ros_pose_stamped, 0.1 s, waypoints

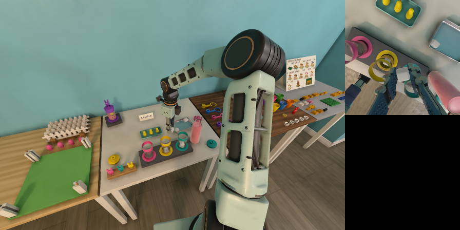R 530 50 169, 1 0 -100, 82 -57 0, 27. Base. Camera 3 122 739, 74 -12 -66, -16 -99 0
pose: {position: {x: 0.5297, y: 0.0497, z: 0.1690}, orientation: {x: -0.887, y: -0.462, z: -0.004, w: 0.000}}
gripper: {position: 0.0267}
base: {forward: 0.0000, left: 0.0000, turn_left: 0.000}

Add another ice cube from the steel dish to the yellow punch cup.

pose: {position: {x: 0.4913, y: 0.0860, z: 0.1647}, orientation: {x: -0.912, y: -0.411, z: -0.001, w: 0.003}}
gripper: {position: 0.0247}
base: {forward: 0.0000, left: 0.0002, turn_left: 0.000}
